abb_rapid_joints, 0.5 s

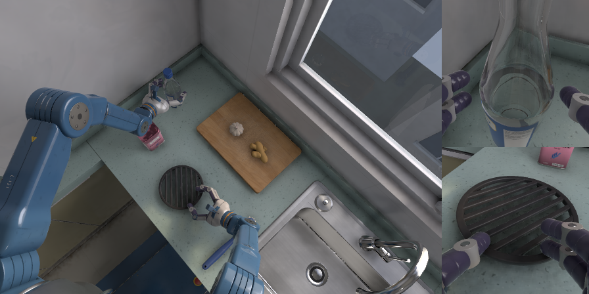R joints 85 -21 64 86 -60 -75, 474 151 836, -19 87 -46, 95 28 14, 49, tips 0 -34 145, 12 33 146, -12 33 146. L joints 105 34 86 -9 47 84, 672 514 923, 83 34 -45, 37 -93 0, 88, tips 0 53 145, 12 -52 147, -12 -52 147. Torso joints 831. Camera 435 -8 1871, 22 22 -95, 74 -67 1
T_ROB_R: MoveAbsJ [85.1,-20.7,63.7,86.2,-59.9,-75.3], vmax, fine, tool0;
T_ROB_R: g_MoveTo 49.3;
T_ROB_R: Set_thumb [0.0,-33.8,145.4];
T_ROB_R: Set_index [11.5,32.6,146.4];
T_ROB_R: Set_middle [-11.5,32.6,146.4];
T_ROB_L: MoveAbsJ [104.5,34.0,85.6,-9.1,46.7,84.4], vmax, fine, tool0;
T_ROB_L: g_MoveTo 87.9;
T_ROB_L: Set_thumb [0.0,53.2,145.3];
T_ROB_L: Set_index [11.5,-51.9,146.8];
T_ROB_L: Set_middle [-11.5,-51.9,146.8];
Set_torso [830.6];

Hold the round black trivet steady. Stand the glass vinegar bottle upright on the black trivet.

T_ROB_R: MoveAbsJ [84.3,-20.5,62.6,85.7,-59.8,-74.9], vmax, fine, tool0;
T_ROB_R: g_MoveTo 49.6;
T_ROB_R: Set_thumb [0.0,-34.0,145.4];
T_ROB_R: Set_index [11.5,32.9,146.5];
T_ROB_R: Set_middle [-11.5,32.9,146.5];
T_ROB_L: MoveAbsJ [104.4,33.9,85.4,-9.0,46.6,84.5], vmax, fine, tool0;
T_ROB_L: g_MoveTo 63.2;
T_ROB_L: Set_thumb [0.0,40.2,145.3];
T_ROB_L: Set_index [11.5,-39.9,146.8];
T_ROB_L: Set_middle [-11.5,-39.9,146.8];
